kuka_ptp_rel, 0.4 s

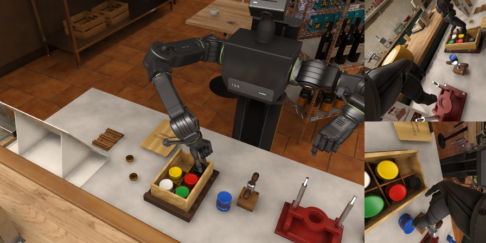R joints 106 18 -118 80 -43 74 20, 504 -18 924, 22 48 -85, -91 -22 -36, 43, tips 12 1 105, 13 77 105, 6 36 62, -8 34 55, -18 32 50. L joints 132 86 -104 119 103 -75 5, 423 320 1099, 0 0 -100, -86 52 -1, 35, tips 12 -7 105, 12 -72 106, 5 -37 62, -8 -34 55, -18 -33 50. Torso joints 671. Base. Camera 1160 276 1712, -67 -38 -64, -50 86 1

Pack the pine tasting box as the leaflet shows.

R: PTP_REL {A1 -1.12, A2 -2.04, A3 2.13, A4 -0.62, A5 -7.85, A6 -0.29, A7 -20.20}
R: GRIP(42.7)
L: GRIP(35.0)
